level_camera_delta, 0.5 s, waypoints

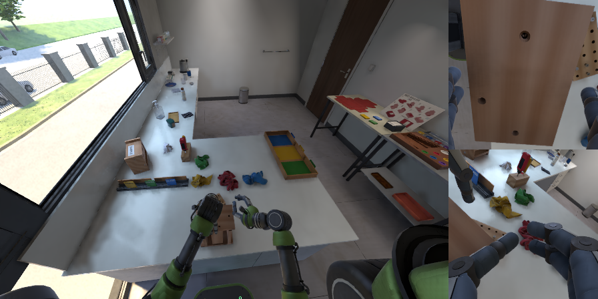R 62 701 366, -45 37 81, 63 -51 59, 10, tips 0 -14 145, 12 13 146, -12 13 147. L -56 748 315, 1 100 0, -10 0 100, 126, tips 0 75 145, 12 -75 146, -12 -75 146. Base. Head -6 43. Camera 1838, 0 69 73, 100 0 0

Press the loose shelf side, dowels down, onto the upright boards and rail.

R474530456493509501501t500499500i500500500m500501500 L445489559500500500500t500500500i500501501m500501501 B500500500
